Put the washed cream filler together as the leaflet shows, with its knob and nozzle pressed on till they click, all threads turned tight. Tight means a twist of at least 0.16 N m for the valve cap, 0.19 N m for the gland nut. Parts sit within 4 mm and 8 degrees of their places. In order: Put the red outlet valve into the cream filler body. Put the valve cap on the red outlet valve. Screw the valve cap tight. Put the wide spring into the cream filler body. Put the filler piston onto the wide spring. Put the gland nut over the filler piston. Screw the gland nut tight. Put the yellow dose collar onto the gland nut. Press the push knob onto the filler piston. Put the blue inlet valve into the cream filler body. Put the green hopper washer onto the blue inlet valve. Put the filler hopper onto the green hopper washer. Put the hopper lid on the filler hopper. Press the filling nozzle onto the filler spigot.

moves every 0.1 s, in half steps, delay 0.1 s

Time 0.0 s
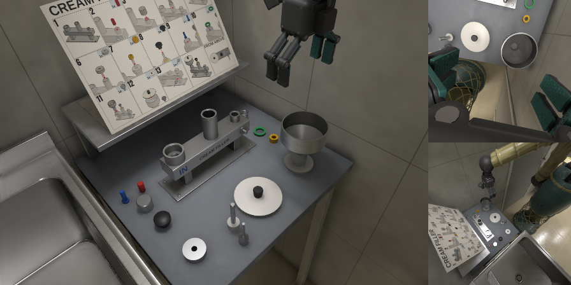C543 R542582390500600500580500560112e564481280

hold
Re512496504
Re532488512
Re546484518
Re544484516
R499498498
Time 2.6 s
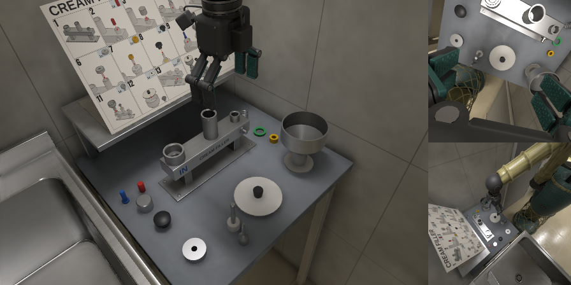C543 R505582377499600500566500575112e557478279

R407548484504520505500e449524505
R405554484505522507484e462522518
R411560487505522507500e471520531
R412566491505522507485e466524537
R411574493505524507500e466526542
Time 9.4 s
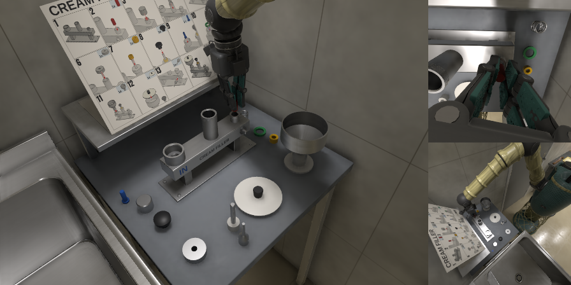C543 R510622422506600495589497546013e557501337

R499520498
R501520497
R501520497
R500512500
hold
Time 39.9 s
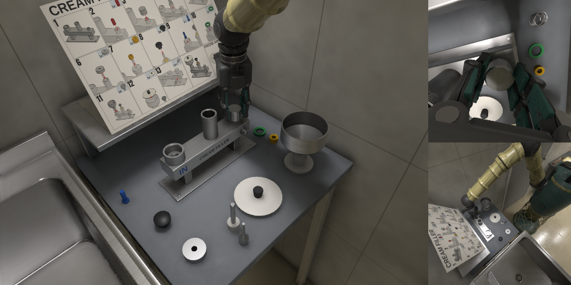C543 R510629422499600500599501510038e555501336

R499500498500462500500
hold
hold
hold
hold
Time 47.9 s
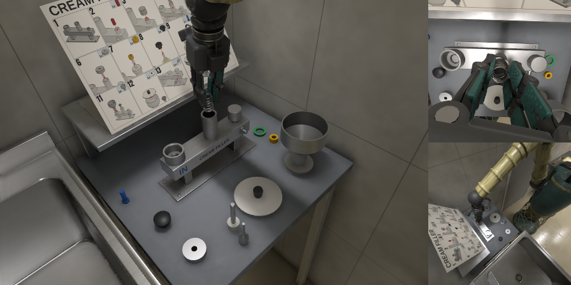C543 R493605407490599508589505546024e561488319

hold
R500498500
hold
hold
R502498499
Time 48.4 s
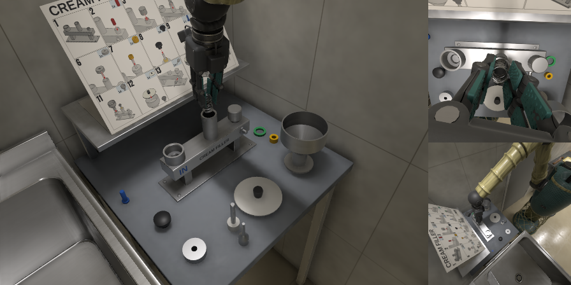C543 R493605407490599508588505547024e562488319

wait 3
R500504500503500501500
R499508498507500502500
R501510496509500501500
R501508496509500501500
hold
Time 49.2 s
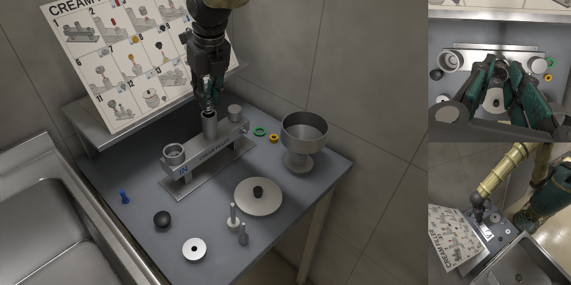C543 R494607406489599512588504547024e561487317

hold
hold
R500502500
R499506498
R499510498
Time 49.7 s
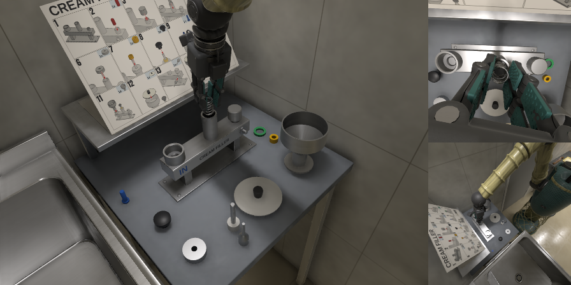C543 R494607406489598514588503547024e561487316

R500512500
R500510500
hold
hold
hold
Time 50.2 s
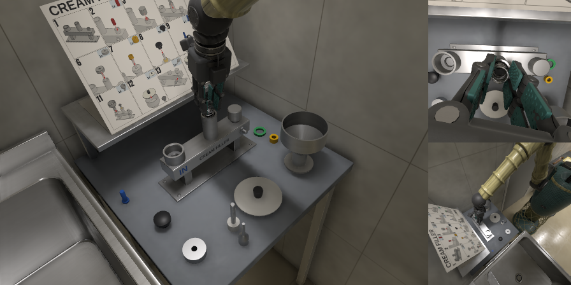C543 R494610406489598514588503547024e560488317

hold
R500506500
R500516500
R499520498
R499518498
hold
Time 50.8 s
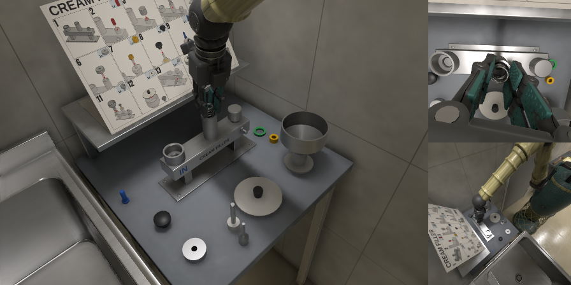C543 R494613406489598514588503547024e559489318

R500502500
hold
hold
R499500498500500500517
hold
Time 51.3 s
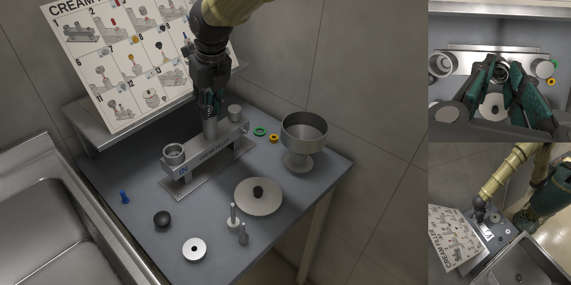C543 R494614406489598514588503547024e559489319

hold
hold
R501498497
R505486483
R508478468497500499500
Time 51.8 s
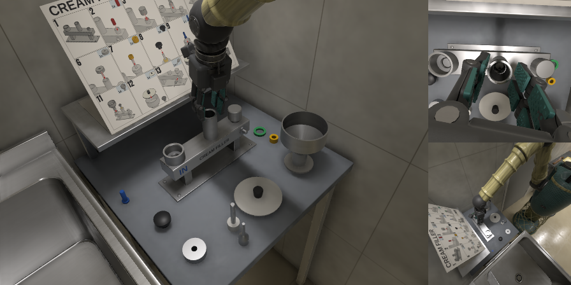C543 R494614406489598514588503547041e559489319

R511486447497500497500
R514504431494500496500
R518520417494500496500
R521528410494500496503
R523530407494500494500
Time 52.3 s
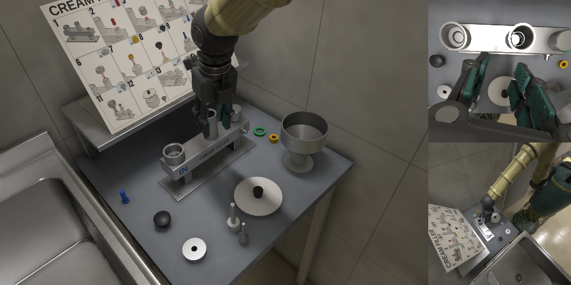C543 R498614389492599511588503547041e561484309

R519534409492500494500
R519540410492500494500
R520542412492500494500
R520544412494500494500
R518546417494500494500
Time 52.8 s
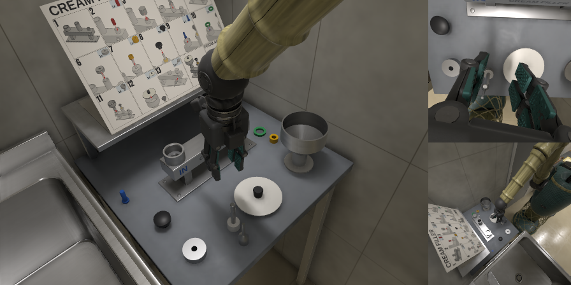C543 R503624365496600505589501546044e560481299

R513544434494500496500
R510538456495500498500
R505524477
R502508493497500499500
hold
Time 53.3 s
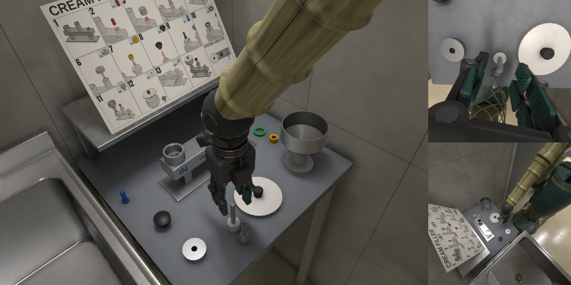C543 R506634352499600501589500546044e556481296

hold
R500526500500500500488
R503548501500500500484
R501552502
R500538500
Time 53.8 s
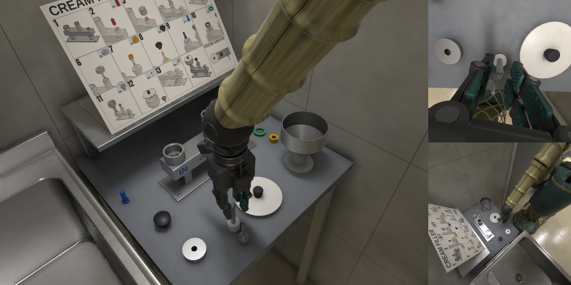C543 R506640352500600501589500546028e553484300

R499518498
hold
hold
R500500500500500500472
hold
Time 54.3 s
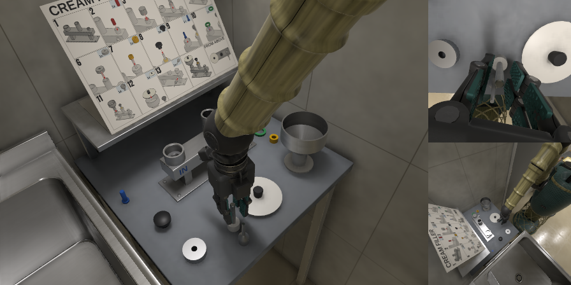C543 R506644352500600501589500546028e551486303

hold
R500498500
hold
hold
hold
R499468503
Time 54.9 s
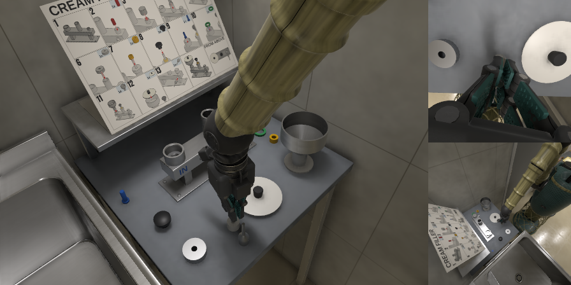C543 R506644352500600501589500546005e551486303

R498434507
R496412518
R495408534
R488414551
R485420560
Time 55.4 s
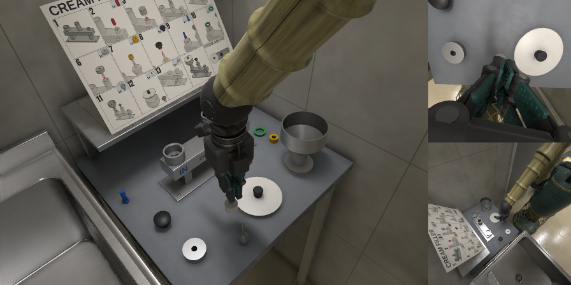C543 R505627356499600501589500546004e559480296

R483426567
R483434572
R481440579
R480446583
R479450586
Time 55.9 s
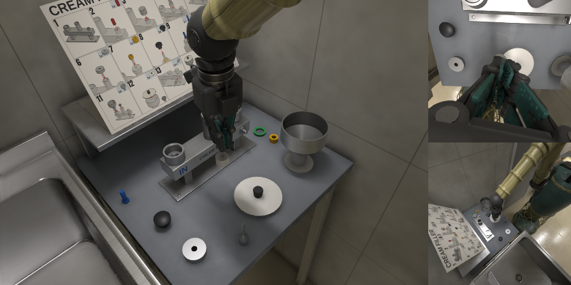C543 R501608375500600500589500546004e563480300

R480454588
R479462590
R478470588
R482486576
R486500558
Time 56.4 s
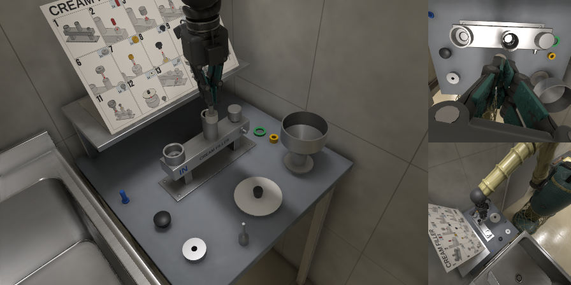C543 R495597399500600500588500547004e561486314

R494504532
hold
R499498498
hold
hold
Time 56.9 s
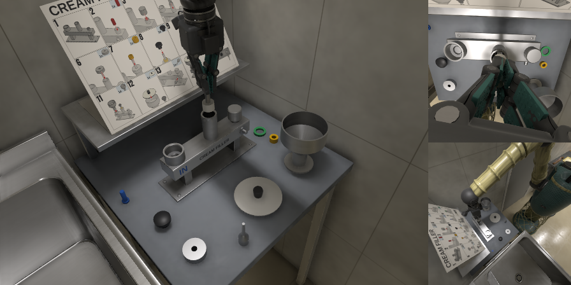C543 R494597407499600500589500547004e559489319

hold
R499506498
R499514498
R497520499
R498524501
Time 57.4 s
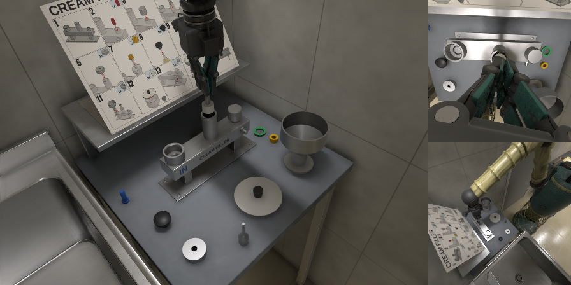C543 R493599407500600500588500547004e559489320

R500532500
R499540498
R499538498
R499526498
R500510500
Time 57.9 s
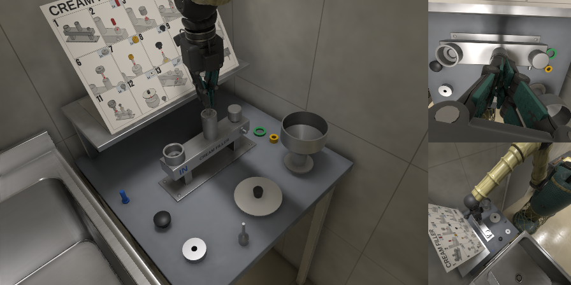C543 R493608407500600500588500547004e557492322

R500502500
hold
hold
R499500498500500500520
hold
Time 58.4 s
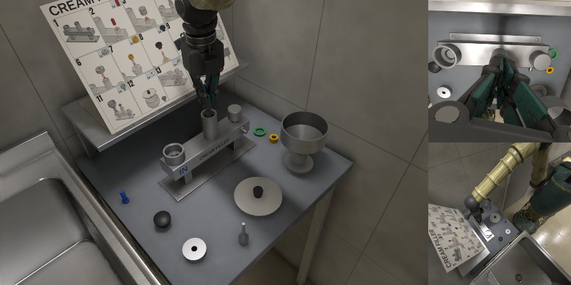C543 R493609407500600500588500547004e556492323

hold
hold
R500482500
R500450500
R498436484500500500506
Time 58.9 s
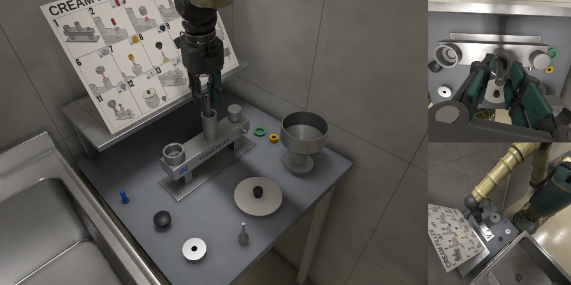C543 R493607407500600500588500547026e556492322

R495448457500496500500
R491476433500494500511
R489504421500494500500
R488526413500492500508
R486540407500492500500
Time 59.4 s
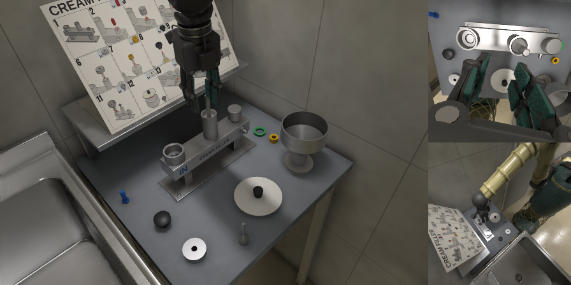C543 R491600392499600501587500550044e559485312

R486548405499492498509
R486552405498492501500
R487558409498490501509
R490562412500490500500
R488564413500492500508
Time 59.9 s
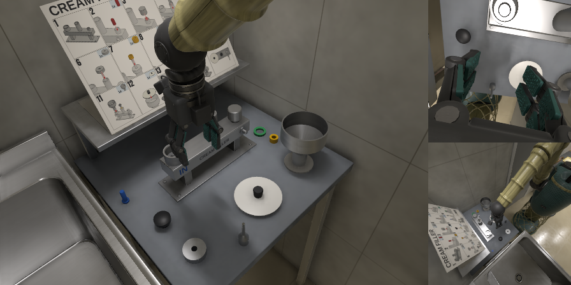C543 R488614368499600501582500557067e556483301

R487566415498492501500
R489570421498492501500
R491576425498492501503
R489580427500490500500
R490582436500490500500
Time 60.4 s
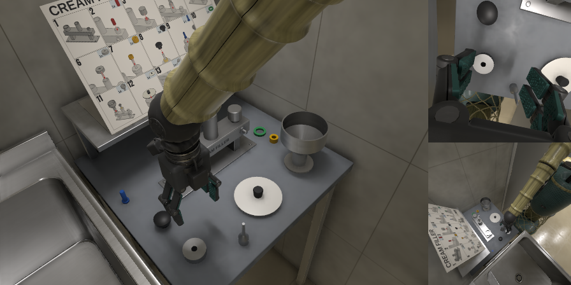C543 R485633346500600501578500563078e548485296

R493580450498492501500
R495572468498494501500
R498550484
R500522494
hold
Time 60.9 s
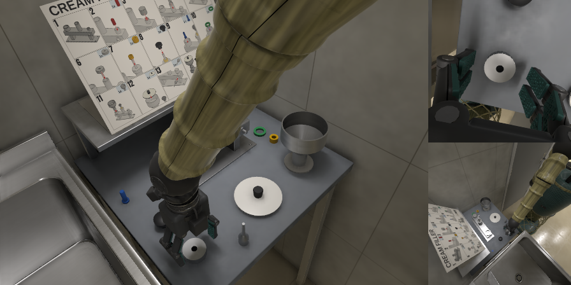C543 R483651337500600500574500567078e537492298

hold
hold
R500518500500500500495
R502534499500500500492
R502540499
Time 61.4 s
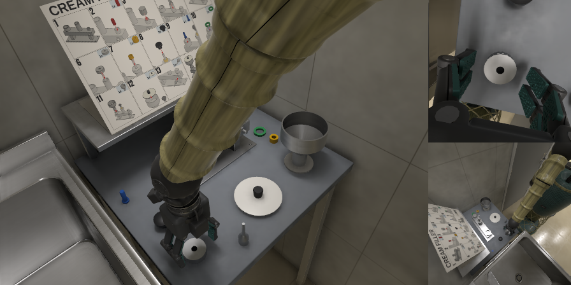C543 R484653336500600500574500567071e536493299

R501532502
R500516500
hold
hold
R500500500500500500473
hold
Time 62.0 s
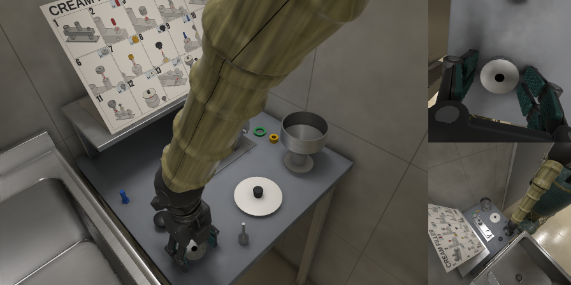C543 R484659337500600500574500567070e533497302

hold
hold
hold
hold
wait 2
R501462502
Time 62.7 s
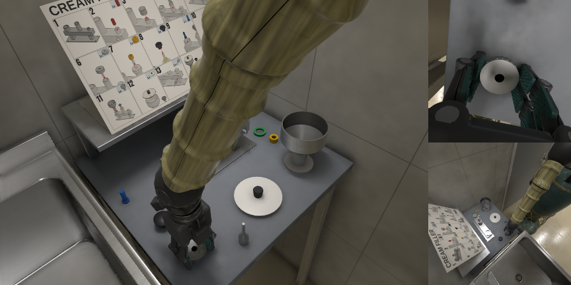C543 R484659337500600500574500567051e533497302

R503422508
R507396521
R512394534
R513400550500500500500e560460485
R515404560
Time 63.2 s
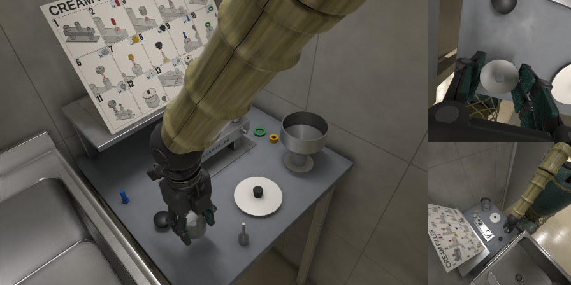C543 R485637342499600500574500567051e545487297

R518410568
R518416576
R519424584
R520430588
R519436591
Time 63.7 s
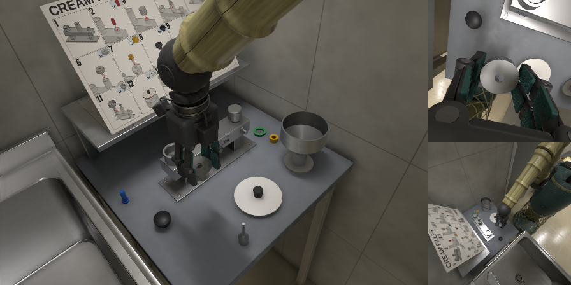C543 R490614362499600500574501568051e559481299

R519440595
R516446598
R514452601
R509460605
R503468605
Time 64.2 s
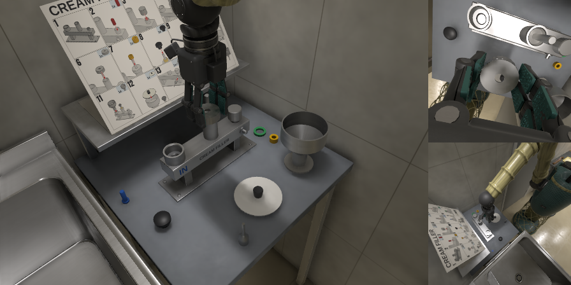C543 R495600388499600499574501568051e566482311

R494486591
R487500570
R487504536
R495500510
hold
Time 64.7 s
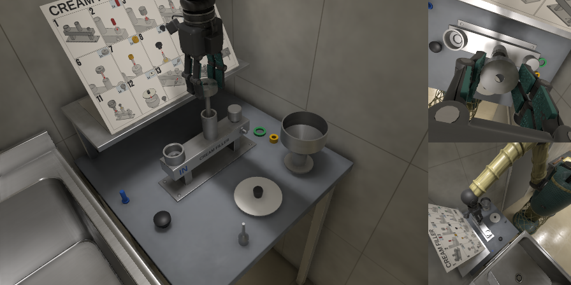C543 R493598407500600500574501568051e564489324

hold
hold
hold
hold
R499498496
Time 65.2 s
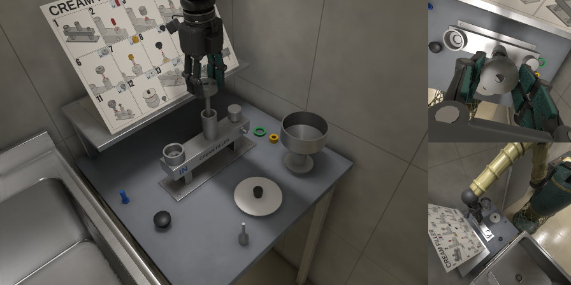C543 R493598407499600500574500568051e564489324

hold
R499500498
hold
hold
R500504500
R500512500
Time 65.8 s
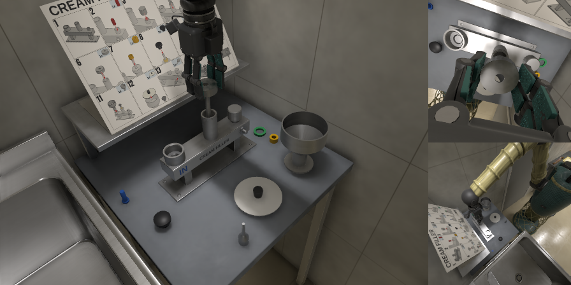C543 R493598406499600500574501568051e564489323

R500516500
R499518498
R499526498
R501534497
R502542499
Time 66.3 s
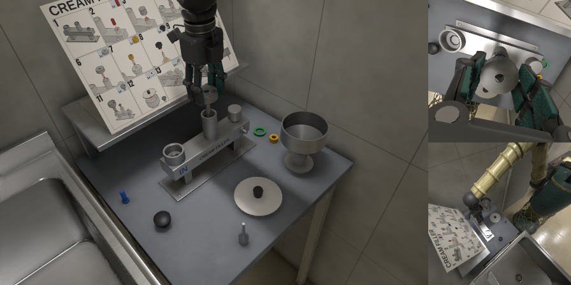C543 R493604406499600500574500568051e563490325

R500546500
R499544498
R499538498
R499528498
R499520498
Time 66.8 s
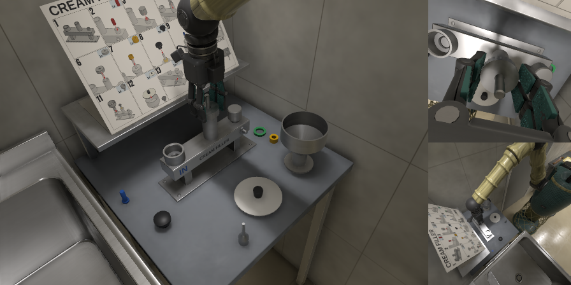C543 R493615406499600500574500568051e560494328

hold
R499502498
hold
hold
R500498500
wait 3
R499502498500546500505
R499504498500592500500
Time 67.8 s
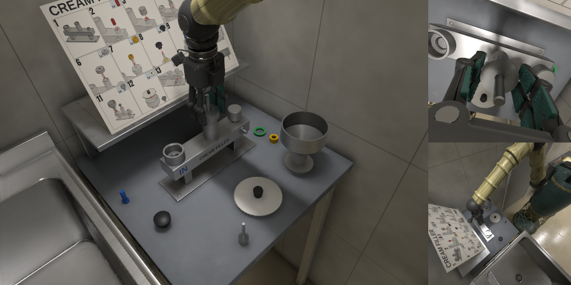C543 R493617407499600500576500565051e559495329

R499504496500612500500
R499504496499614498500
R499506496499614498500
R499506496499614498500
R501506496499614498500
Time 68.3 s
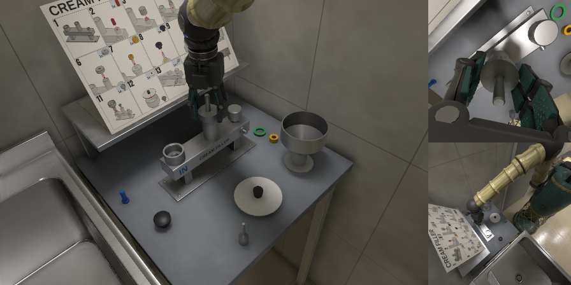C543 R493617407499600501595501469052e542497316

R501506496499598498511
R499506496499522498500
R500504500499438498500
R503498503500396500500
R503498501500388500500
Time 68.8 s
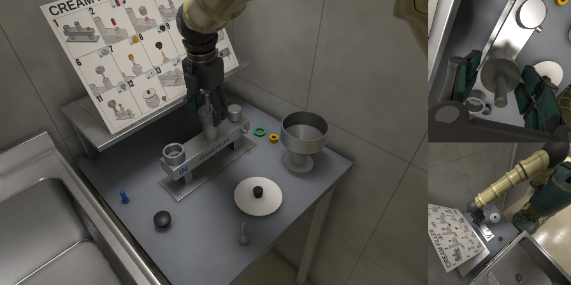C543 R493618406500600501588500453063e534500311

R499496498500388500500
R497496499500388500500
R500498500501388502500
R501498502501388502500
R500498500500388500500
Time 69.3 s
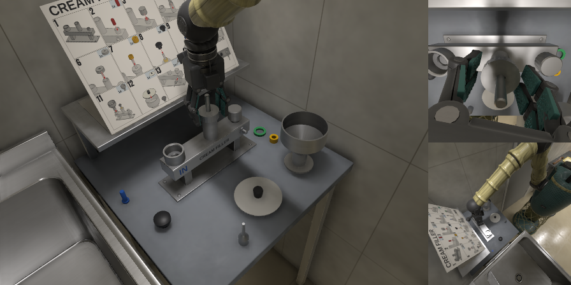C543 R493618406499600501585500553063e553495325

R499498498500388500500
R500500500500388500500
R503500501500404500485
R500500500500480500500
R497500497500564500500
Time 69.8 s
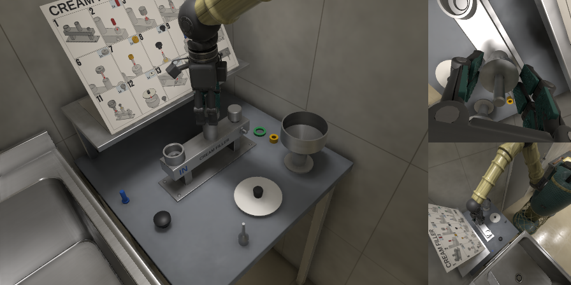C543 R493618406500600500509500600052e571497340

R497500497500606500500
R497500499500616500500
R499502498500616500494
R499502498500614500500
R499502498499614498500
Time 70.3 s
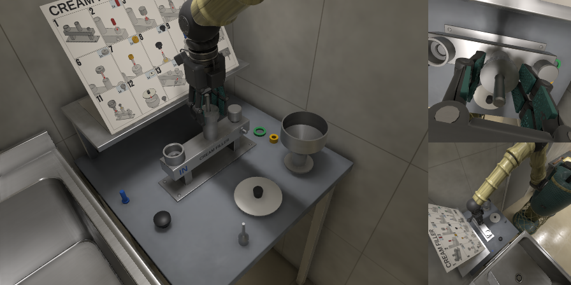C543 R493618406499600500587501550052e557495328

R499502498499614498500
R499504498499614498500
R499504498499612498500
R499504498499612498500
R499504498499598496511
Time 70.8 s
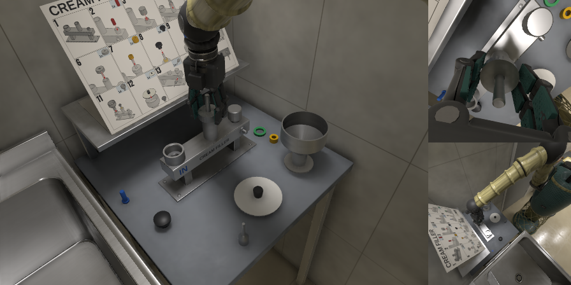C543 R493617407499600501587501450052e538498313

R499504498501522496500
R499504498501438497500
R503498501500396500500
R504496501498386501500
R500498500500386500500
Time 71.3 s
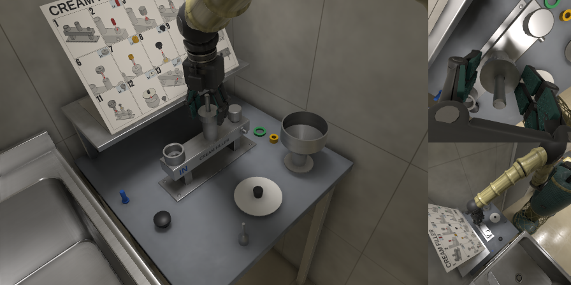C543 R493618406500600501596500472063e538498313

R497498499501388502500
R499498498501388502500
R501496502500388500500
R500498500500388500500
R497500499500388500500
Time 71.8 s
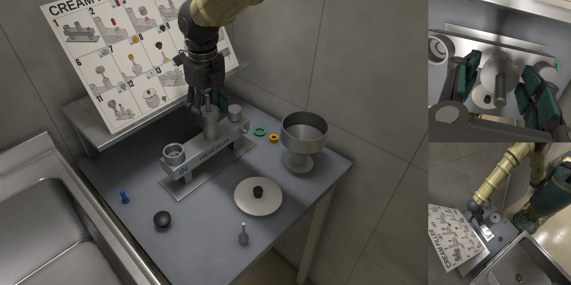C543 R493618406500600501572500569063e557495328

R500500500500388500500
R503498501500404500485
R500498500498482501500
R499500496498564501500
R497500499500606500500
